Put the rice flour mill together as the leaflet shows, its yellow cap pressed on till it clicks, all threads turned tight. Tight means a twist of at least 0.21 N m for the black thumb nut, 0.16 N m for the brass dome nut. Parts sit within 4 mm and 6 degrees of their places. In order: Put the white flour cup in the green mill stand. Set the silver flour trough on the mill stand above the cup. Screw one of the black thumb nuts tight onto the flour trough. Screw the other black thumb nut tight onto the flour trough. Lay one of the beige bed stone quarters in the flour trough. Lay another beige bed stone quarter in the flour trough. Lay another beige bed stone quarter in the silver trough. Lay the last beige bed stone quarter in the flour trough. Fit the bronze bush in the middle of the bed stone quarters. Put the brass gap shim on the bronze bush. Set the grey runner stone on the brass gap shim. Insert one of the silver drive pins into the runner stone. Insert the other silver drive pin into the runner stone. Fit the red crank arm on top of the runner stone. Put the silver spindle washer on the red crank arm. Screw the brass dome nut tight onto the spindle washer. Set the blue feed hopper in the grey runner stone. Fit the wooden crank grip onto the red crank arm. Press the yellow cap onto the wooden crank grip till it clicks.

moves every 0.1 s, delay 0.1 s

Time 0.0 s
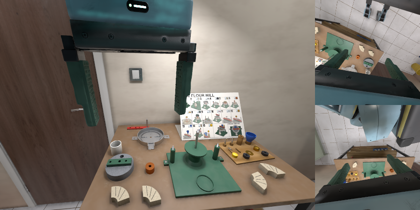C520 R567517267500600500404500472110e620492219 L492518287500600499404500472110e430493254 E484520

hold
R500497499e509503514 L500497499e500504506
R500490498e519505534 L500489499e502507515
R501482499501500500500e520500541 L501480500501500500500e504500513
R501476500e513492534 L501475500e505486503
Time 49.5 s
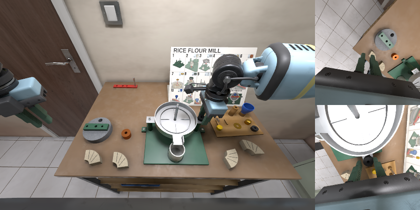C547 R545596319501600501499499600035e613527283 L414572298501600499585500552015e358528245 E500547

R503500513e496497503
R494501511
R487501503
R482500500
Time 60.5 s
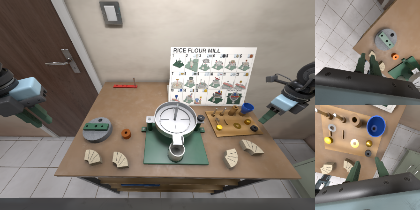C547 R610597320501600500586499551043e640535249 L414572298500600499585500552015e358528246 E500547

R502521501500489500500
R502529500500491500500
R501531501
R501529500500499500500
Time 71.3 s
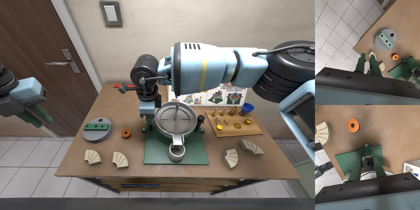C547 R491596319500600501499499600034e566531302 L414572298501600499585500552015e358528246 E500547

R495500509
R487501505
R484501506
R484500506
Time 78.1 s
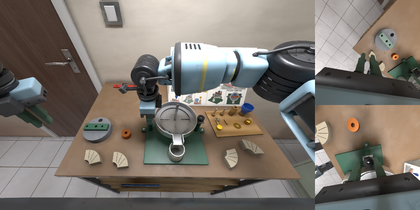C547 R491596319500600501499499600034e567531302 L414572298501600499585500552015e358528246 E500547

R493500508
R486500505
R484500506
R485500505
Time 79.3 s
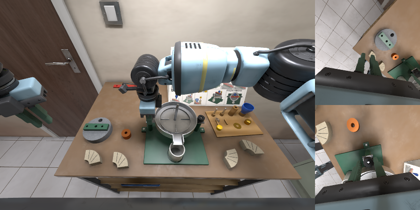C547 R491596319500600501499499600034e567531301 L414572298501600499585500552015e358528246 E500547

R494500508
R486500505
R482500506
R483500505
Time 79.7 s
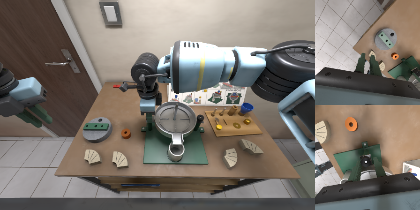C547 R489596321501600500498500600035e564531302 L414572298500600499585500552015e358528246 E500547

R489500497
R495500489
R505500490
R512499498501497500500
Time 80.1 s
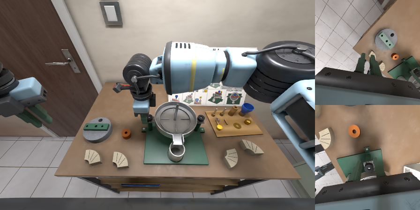C547 R485596319501600500499500600033e561531302 L414572298500600499585500552015e359528246 E500547

R514500502500478499500
R513500503499459499500
R506500504499466500500
hold
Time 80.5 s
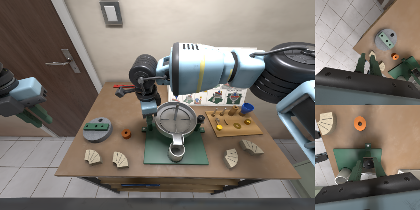C547 R489596319500600501468499595033e565532302 L414572298500600499585500552015e358528246 E500547

hold
R500500500500500500500
hold
R500500500500500500467
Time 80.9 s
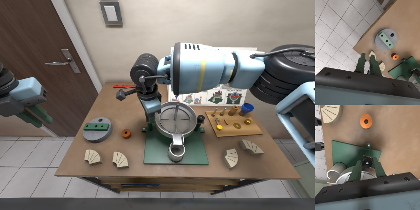C547 R490596320500600501456500590033e565533302 L414572298501600499585500552015e358528246 E500547

hold
hold
hold
R500500500500501500500
R500500500500508500500
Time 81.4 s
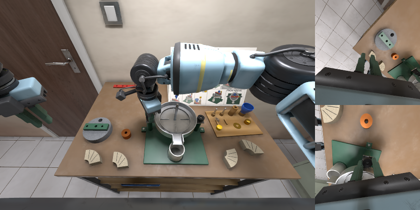C547 R490596320500600501456500590026e565533302 L414572298500600499585500552015e358528246 E500547

R500500500500517500500
R500500500500515500500
hold
hold
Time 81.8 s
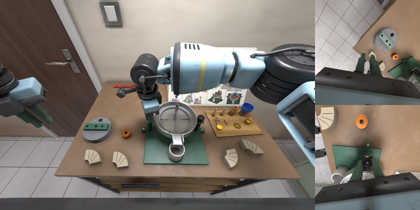C547 R490596320500600501470500595026e565533302 L414572298500600499585500552015e358528246 E500547

R500500500500501500510
R500500500500501500507
R500499500
hold
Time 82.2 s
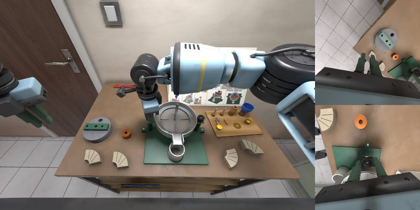C547 R490596320500600501471499596033e565533302 L414572298500600499585500552015e358528246 E500547

hold
hold
R500490500e498491499
R500478499
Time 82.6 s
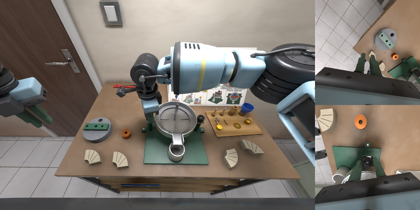C547 R490596320500600500472500596033e565532302 L414572298500600499585500552015e358528246 E500547

R501467499
R503461498
R507459497
R512460494
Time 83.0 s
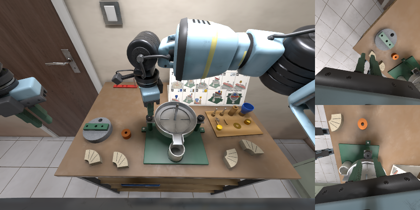C547 R491581319500600501472499596033e566525301 L414572298501600499585500552015e358528246 E500547

R520466491
R528473488500498500505
R538485484500490500500
R547496481500482499504e548499488
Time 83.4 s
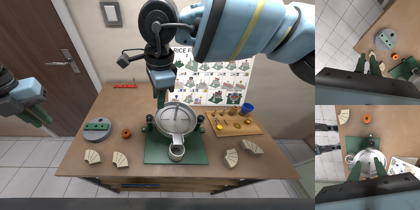C547 R501567315500600501469499595038e575518298 L414572298501600499585500552015e358528246 E500547

R551509479499481499500e552507486
R552517479499483500503e551514484
R552523479499485500500e551519481
R551524479500486500503e550519477
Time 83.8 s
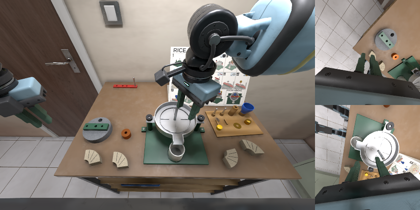C547 R523571306500600501445499583045e596520292 L414572298501600499585500552015e358528246 E500547

R550525479500486499500e548519472
R550525480499487499504e546520468
R551525480499487499500e546521462
R551525479500487499500e542520457
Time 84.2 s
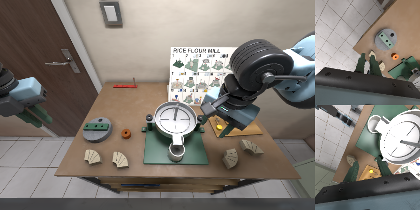C547 R545582298500600501429500570052e618529280 L414572298501600499585500552015e358528246 E500547

R548523480500487500500e538519453
R544522481499488500504e533517452
R533519486499491499500
R521516492500494499500
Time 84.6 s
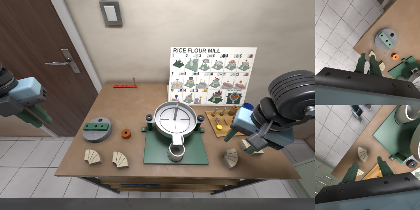C547 R565592289500600500417500556056e635538259 L414572298501600499585500552015e358528246 E500547

R510512497
R503507499
R500503500
hold
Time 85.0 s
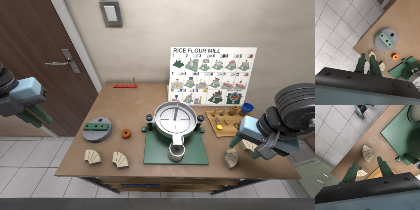C547 R569596288501600500415501553056e638541252 L414572298501600499585500552015e358528246 E500547

hold
R500500500
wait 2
R501510501500500501500
R501521502
R500528501
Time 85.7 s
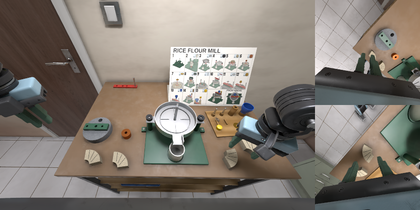C547 R570598288500600500415500553056e639541252 L414572298500600499585500552015e358528246 E500547

R500531501
R500529501
R500525500
R500517500
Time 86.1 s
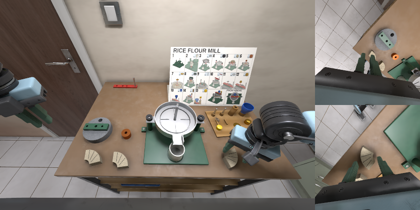C547 R570611288500600500415500553056e638546253 L414572298500600499585500552015e358528246 E500547

R501509500
R500503500
R500501500
hold
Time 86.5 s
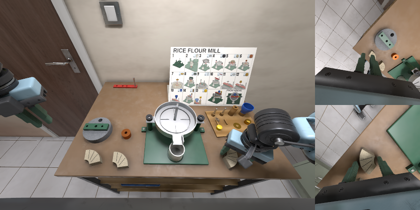C547 R570616288500600500415500553056e638548253 L414572298500600499585500552015e358528246 E500547

R500500500
R500500500500500500479
hold
hold
hold
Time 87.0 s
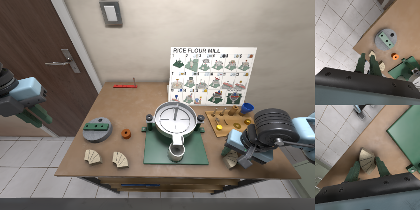C547 R570616288500600500415500553041e638548253 L414572298500600499585500552015e358528246 E500547

hold
R500500500500500500494
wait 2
R500491500e500493500
R499480500
R493471503500501500500
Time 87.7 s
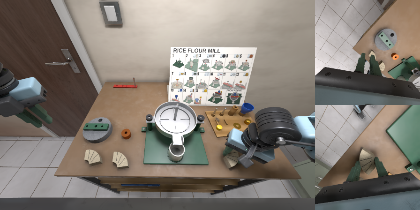C547 R570613289500600500415500553040e638547253 L414572298500600499585500552015e358528246 E500547

R484467507500502500500
R472465515500504501500
R462467520500506501500
R457468522501506501500e469481544
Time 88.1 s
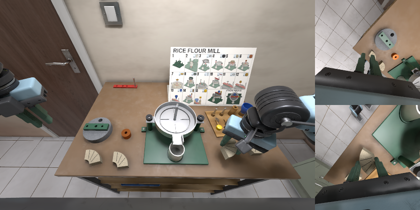C547 R561599293499600500418499557040e634542261 L414572298500600499585500552015e358528246 E500547

R456467522501506501500e466478541
R456467522501506501500e464478537
R457468522502506501500
R459469522502506501500
